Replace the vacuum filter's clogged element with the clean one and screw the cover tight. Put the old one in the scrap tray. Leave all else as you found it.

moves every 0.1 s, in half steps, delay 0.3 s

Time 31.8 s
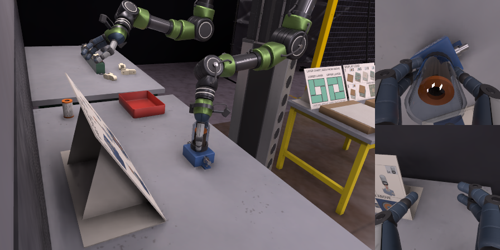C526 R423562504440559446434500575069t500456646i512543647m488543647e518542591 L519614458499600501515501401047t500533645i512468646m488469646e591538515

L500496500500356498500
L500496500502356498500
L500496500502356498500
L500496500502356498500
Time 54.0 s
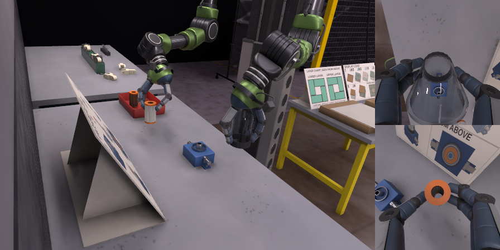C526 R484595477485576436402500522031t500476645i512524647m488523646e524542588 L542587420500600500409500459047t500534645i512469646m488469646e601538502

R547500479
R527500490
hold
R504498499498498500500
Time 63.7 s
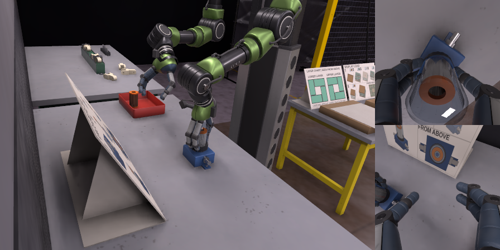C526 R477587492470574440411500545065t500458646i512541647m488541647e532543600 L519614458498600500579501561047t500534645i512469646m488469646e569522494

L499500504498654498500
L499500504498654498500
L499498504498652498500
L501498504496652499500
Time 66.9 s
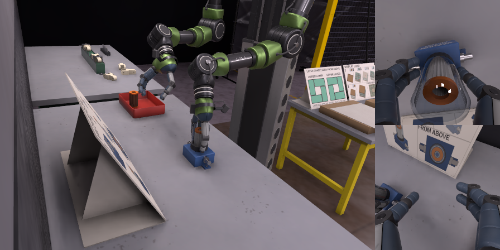C526 R477587492470574440411500545065t500458646i512541647m488541647e532543600 L519613459499600501537501407063t500541645i512461647m488462647e587537514

L502496500502352498500
L504496499502352498500
L504496499504352497500
L504496501504352497500
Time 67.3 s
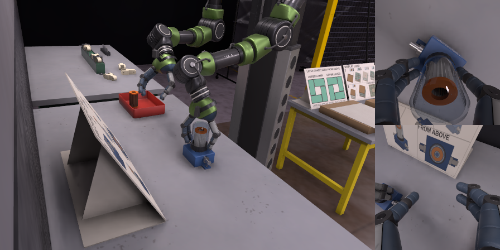C526 R477587492470574440411500545065t500458646i512541647m488541647e532543601 L518614458498600499593501464062t500540645i512461647m488461647e574530506

L504496501504352499500
L504496501504352499500
L506498501504350499500
L504498501502350502500
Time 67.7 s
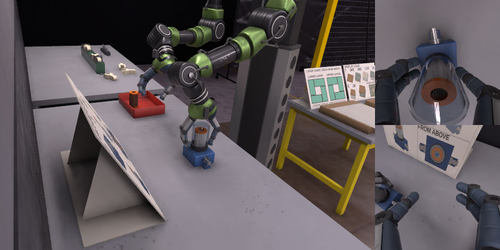C526 R477587492470574440411500545065t500458646i512541647m488541647e532543601 L518614458499600499586501552062t500540645i512461647m488461647e568523496

L504498501502350502500
L505498503502352502500
L503498504502354502500t500497500i500503500m500503500
L503498504503372504500t500495500i500505500m500505500
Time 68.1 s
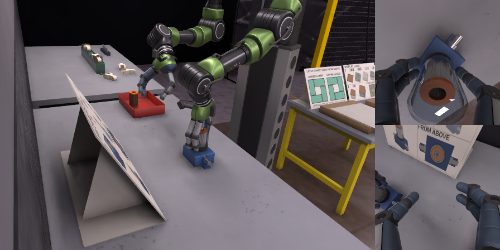C526 R477587492470574440410500545065t500458646i512541647m488541647e532543601 L519614458500600498521502598062t500540645i512461647m488461647e575525494

L503498504503396504500t500495500
L501498504503434504500t500495500i500505500m500505500
Lt500495500i500505500m500505500
L500500502500490502500t500499500i500501500m500505500
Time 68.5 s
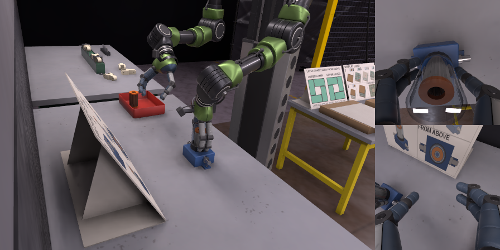C526 R477587492470574440410500545065t500458646i512541647m488541647e532543601 L519614458501600499460501592054t500536645i512465647m488465647e586533500

L500500502500500500500t500491498i500507499m500507499
L500500502500506500500t500480495i500516497m500515497
L500500502500508500500t500471490i500523494m500522494
L502498502500524500500
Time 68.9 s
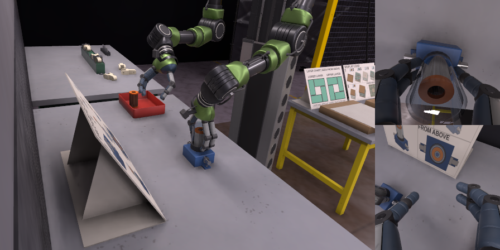C526 R477587492470574440410500545065t500458646i512541647m488541647e532543601 L519614458500600500448500585051t500534646i512466647m488467647e588534501

L502498500500546500500t500472491i500524494m500524494
L502498500500582500500
L502498500500610500500
L500498500500632500500
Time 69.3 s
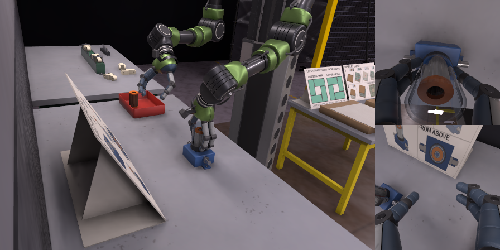C526 R477587492470574440411500545065t500458646i512541647m488541647e532543601 L519614458500600500458500591048t500532645i512467647m488467646e586533500

L500498500500640500500
L500498500502644500500
L500498500502646500500
L498498502502646498500
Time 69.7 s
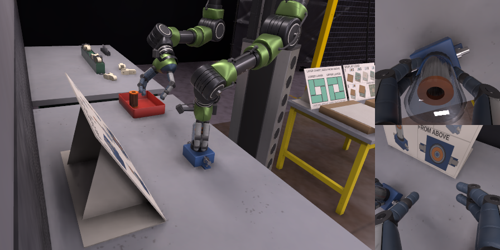C526 R477587492470574440411500545065t500458646i512541647m488541647e532543601 L519614458500600499521501598048t500532645i512467647m488468646e576526494

L498498502500648498500
L498498502500648498500
L498498502500648498500
L499498504498646498500
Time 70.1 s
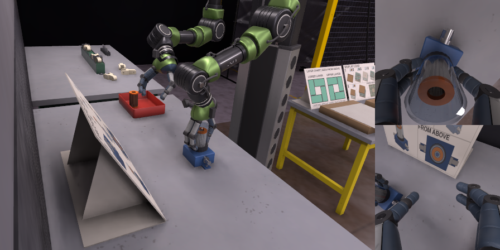C526 R477587492470574440410500545065t500458646i512541647m488541647e532543600 L519614458499600500589501545048t500532645i512467647m488468646e569522495

L499498504498646500500
L499498504498648500500
L501498504498648498500
L501498506498648498500
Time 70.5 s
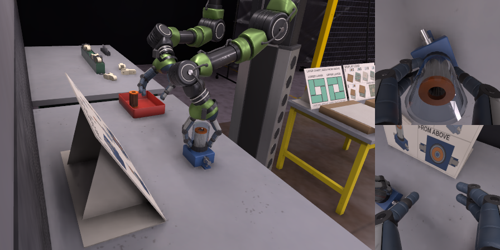C526 R477587492470574440410500545065t500458646i512541647m488541647e532543601 L519614458499600501595501468048t500533645i512468647m488469646e572528503

L501498506498648500500
L501498506498648500500
L501498506498648502500
L503498506498648502500
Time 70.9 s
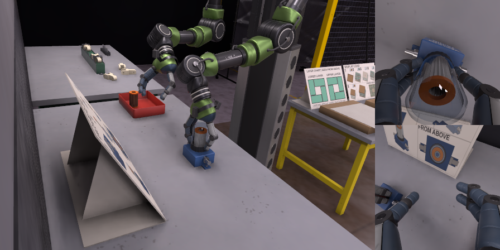C526 R477587492470574440410500545065t500458646i512541647m488541647e532543601 L519614458500600501543501410048t500533645i512468647m488469646e583535512

L503498506496644503500
L503498504496626503500i500521494m500521494
L503498504497602505500
L500498502499566504500
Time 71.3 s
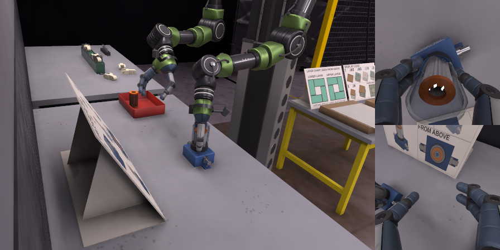C526 R477587491470574440410500545065t500458646i512541647m488541647e532543601 L519614458501600502474502403048t500534645i512469647m488469646e596540517

L500498502499536504500
hold
hold
hold
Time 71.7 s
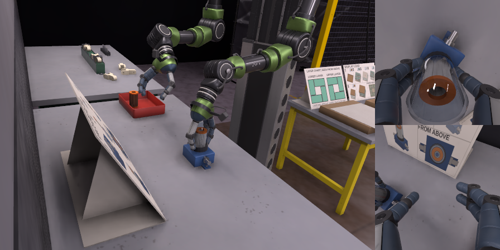C526 R477587492470574440411500545065t500458646i512541647m488541647e532543601 L519614458500600500435500424048t500534645i512468647m488469646e601541519

hold
L503498504500502500500t500476494i500518496m500517496
L503498504500504500500t500491498i500507499m500507499
L503498504500506500500t500501500i500499500m500499500
L503498504500502500500t500502500i500498500m500498500
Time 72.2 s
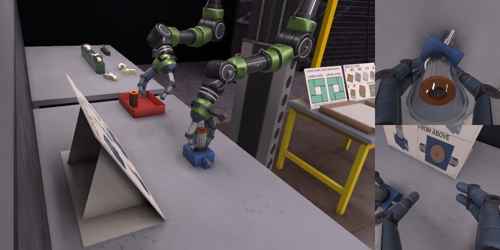C526 R477587492470574440411500545065t500458646i512541647m488541647e532543601 L519614458500600500433500425048t500534645i512468647m488469646e601541519

L502498502500482500500t500502500i500497500m500497500
L500498502500456500500t500503500i500496500m500496500
L500498502500420500500t500504500i500495500m500494500
L500498502500390500500t500504500
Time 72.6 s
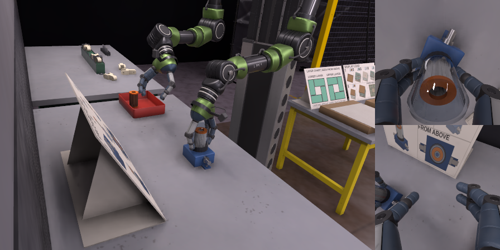C526 R477587492470574440411500545065t500458646i512541647m488541647e532543601 L519614458500600500433500425053t500537645i512466647m488467647e601541519

L500498500498370500500t500503500
L500496498498358500500t500500501
L497496496496354499500t500499500
L499496496498352498500
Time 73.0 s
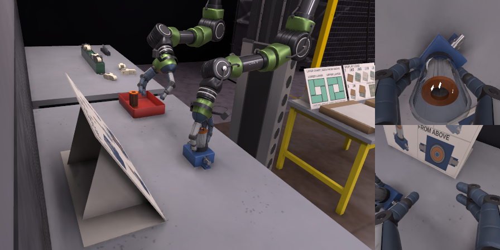C526 R477587492470574440411500545065t500458646i512541647m488541647e532543600 L519614459500600502469502405062t500541645i512462647m488462647e596540518

L500496498498352498500t500499500
L502496500500350498500
L502496500500350498500
L502494500502350498500
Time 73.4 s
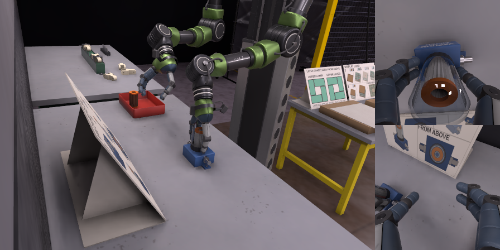C526 R477587492470574440411500545065t500458646i512541647m488541647e532543600 L519614458499600501546501411062t500540645i512462647m488461647e584535512

L504494501502352498500
L504494501504352497500
L504496501504352497500
L504496501504352499500
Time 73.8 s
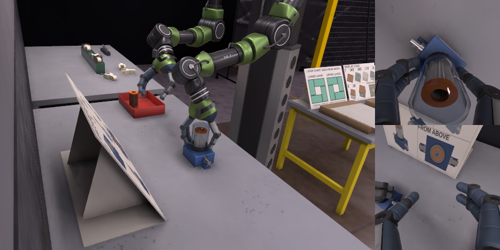C526 R477587492470574440411500545065t500458646i512541647m488541647e532543601 L518614458498600499596501474062t500540645i512462647m488461647e572527503

L504496501504350499500
L505496503504350501500
L504496501504350501500
L504496501502352502500
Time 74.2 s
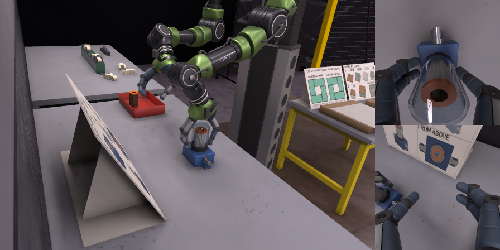C526 R477587492470574440411500545065t500458646i512541647m488541647e532543601 L519614458500600498580501560062t500540645i512462647m488461647e569522495

L504498501502352502500
L503498504502354502500t500497500i500503500m500503500
L503496504502372502500t500495500i500505500m500505500
L501496504503396504500t500495500i500505500
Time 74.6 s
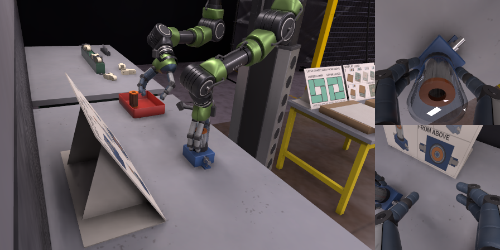C526 R477587492470574440410500545065t500458646i512541647m488541647e532543601 L519614458500600498511502599062t500540645i512462647m488461647e577527495

L501496504503434504500t500495500i500505500m500505500
Lt500495500i500505500m500505500
L502498502500490502500t500499500i500501500m500501500
Lt500490498i500508499m500507499
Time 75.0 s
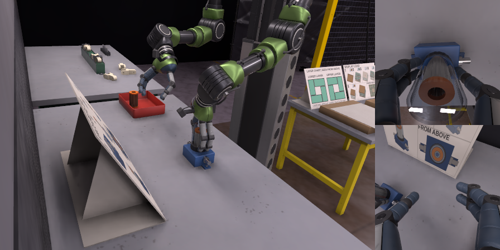C526 R477587492470574440410500545065t500458646i512541647m488541647e532543601 L519614458500600500452500588053t500536646i512466647m488466647e587534501

L502500502500504500500t500480494i500516496m500516496
L500500502500508500500t500471490i500523494m500523494
L500498502500526500500
L502498502500548500500t500472491i500524494m500523494
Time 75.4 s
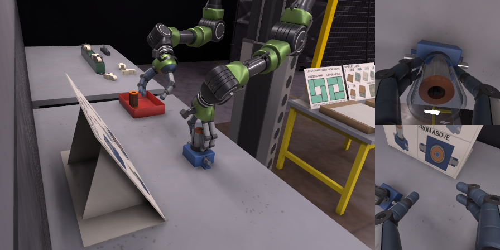C526 R477587492470574440411500545065t500458646i512541647m488541647e532543601 L519614458500600500448500586050t500534645i512467647m488467647e588534501

L502498500500580500500
L502498500500610500500
L500498500500630500500
L500498500500640500500
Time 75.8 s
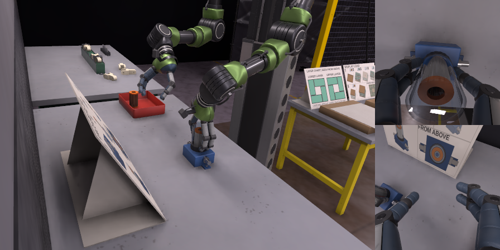C526 R477587492470574440411500545065t500458646i512541647m488541647e532543601 L519614458500600500462500593048t500533645i512467647m488468646e584532499

L500498500502644500500
L500498500502646498500
L500498502500646498500
L498498502500648498500
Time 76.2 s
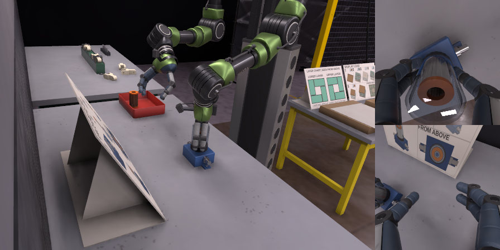C526 R477587492470574440411500545065t500458646i512541647m488541647e532543601 L519614458499600499539501592048t500533645i512468647m488468646e574525494

L498498502500648498500
L498498502500648498500
L498498502500646498500
L499498504498646500500
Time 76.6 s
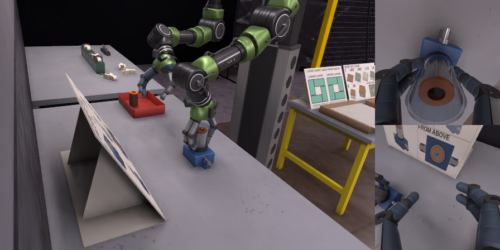C526 R477587492470574440410500545065t500458646i512541647m488541647e532543600 L519614458499600500589501545048t500533645i512468647m488468646e568523496

L499498504498646500500
L501498504498648500500
L501498504498648500500
L501498504496648501500
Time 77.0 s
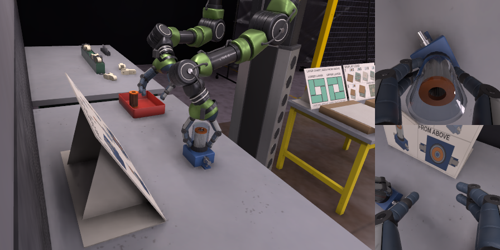C526 R477587492470574440410500545065t500458646i512541647m488541647e532543601 L519614458499600501595501468048t500533645i512468647m488469646e574530505

L501498504496648501500
L501498504496648501500
L501498504498648502500
L501498504498644502500
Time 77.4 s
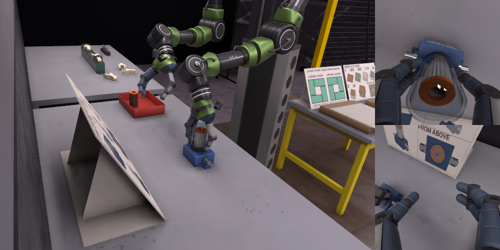C526 R477587492470574440410500545065t500458646i512541647m488541647e532543601 L519614458500600501534501406048t500534645i512468647m488469646e587537514

L501498504497626505500
L501498504497602505500
L500496502497566505500
L500496502498536502500
